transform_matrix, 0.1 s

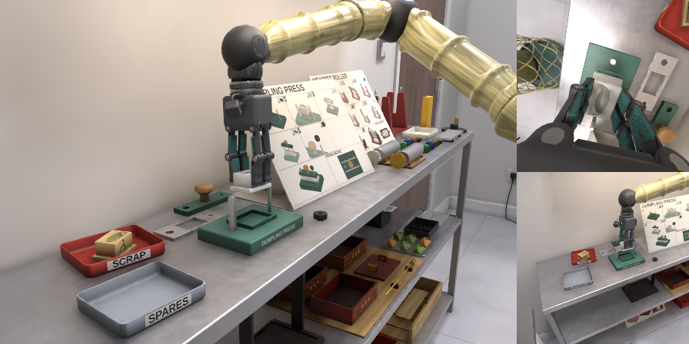R 667 -96 128, -6 9 -99, 93 -37 -9, 39. Camera 420 768 373, 25 -93 -26, -97 -26 -1
matrix: 0.371 0.927 -0.058 0.667 0.927 -0.366 0.086 -0.096 0.058 -0.086 -0.995 0.128; gripper: 0.039

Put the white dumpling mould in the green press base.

matrix: 0.372 0.926 -0.058 0.667 0.927 -0.367 0.085 -0.096 0.057 -0.085 -0.995 0.095; gripper: 0.029
